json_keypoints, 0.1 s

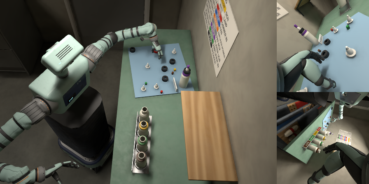R 406 -376 247, 84 9 -53, -11 99 0, 81, tips 13 -10 103, 18 89 104, 3 90 105. L 300 637 73, 1 -1 -100, -95 32 -1, 66, tips 13 0 104, 20 -79 105, 5 -79 105. Base. Camera 792 -420 1306, -29 47 -83, 85 53 0
{"right": {"points": [304.4, -386.8, 310.7, 410.9, -426.2, 247.3, 400.4, -326.2, 247.2], "thumb": [12.7, -10.4, 103.3], "index": [17.8, 89.0, 104.3], "middle": [3.4, 89.7, 105.3]}, "left": {"points": [299.3, 637.9, 193.0, 259.5, 650.7, 72.5, 341.0, 622.8, 73.4], "thumb": [13.2, 0.3, 104.4], "index": [20.4, -78.5, 105.5], "middle": [5.4, -78.6, 105.2]}, "base": [0.0, 0.0, 0.000]}

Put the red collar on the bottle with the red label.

{"right": {"points": [304.4, -386.9, 310.8, 410.9, -426.3, 247.3, 400.4, -326.3, 247.2], "thumb": [12.6, -10.3, 103.3], "middle": [3.4, 89.6, 105.3]}, "left": {"points": [275.2, 683.3, 184.6, 232.8, 692.3, 64.6, 317.5, 674.5, 64.5], "thumb": [13.2, 1.2, 104.3], "index": [20.4, -78.6, 105.5], "middle": [5.4, -78.3, 105.2]}}
